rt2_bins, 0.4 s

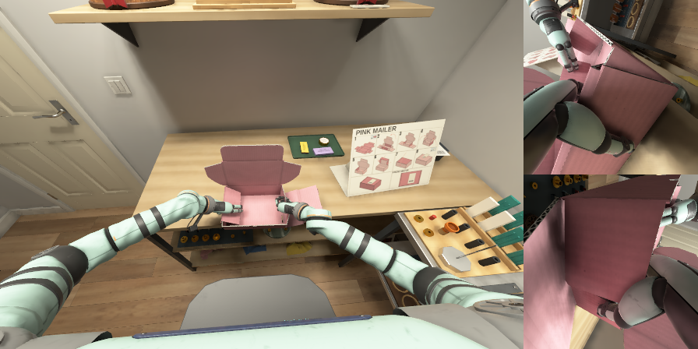R 449 -123 57, 84 -11 -53, 9 99 -7, 0, tips 10 32 103, 18 42 105, 3 44 104. L 429 106 33, 42 -5 -91, 3 100 -4, 57, tips 13 -18 107, 17 -92 103, 4 -84 105. Base. Head -4 49. Camera 69 -7 678, 64 -4 -76, -6 -100 0

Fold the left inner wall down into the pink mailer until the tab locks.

0 131 128 124 128 128 128 255 126 116 137 128 137 134 127 132 130 128 128 128 128 128 128 122 128 124 127 129 131 128 128 130 128 128 128 128 128 128
